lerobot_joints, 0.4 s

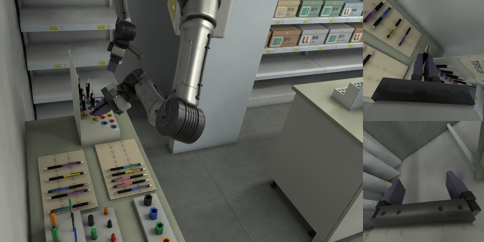R joints 64 48 -125 128 19 -71 114, 303 -220 143, 31 -4 -95, 13 99 0, 94. L joints 14 55 -74 133 -28 -84 -49, 337 246 201, 80 17 -58, 50 -72 47, 8. Torso joints 566. Base. Camera 249 1186 871, -17 -79 -59, -98 12 12
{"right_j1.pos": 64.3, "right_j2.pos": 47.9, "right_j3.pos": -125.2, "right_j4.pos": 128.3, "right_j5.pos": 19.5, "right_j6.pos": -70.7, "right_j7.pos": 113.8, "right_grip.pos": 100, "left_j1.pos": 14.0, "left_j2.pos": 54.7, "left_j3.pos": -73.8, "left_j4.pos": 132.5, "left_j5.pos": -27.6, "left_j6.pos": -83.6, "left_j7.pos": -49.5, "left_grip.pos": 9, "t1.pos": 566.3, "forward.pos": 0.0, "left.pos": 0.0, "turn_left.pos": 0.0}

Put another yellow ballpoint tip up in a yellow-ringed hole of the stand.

{"right_j1.pos": 64.3, "right_j2.pos": 47.9, "right_j3.pos": -125.2, "right_j4.pos": 128.3, "right_j5.pos": 19.5, "right_j6.pos": -70.7, "right_j7.pos": 113.8, "right_grip.pos": 100, "left_j1.pos": 21.1, "left_j2.pos": 50.6, "left_j3.pos": -86.2, "left_j4.pos": 130.3, "left_j5.pos": -42.3, "left_j6.pos": -80.2, "left_j7.pos": -75.9, "left_grip.pos": 0, "t1.pos": 566.3, "forward.pos": 0.0, "left.pos": 0.0, "turn_left.pos": 0.0}
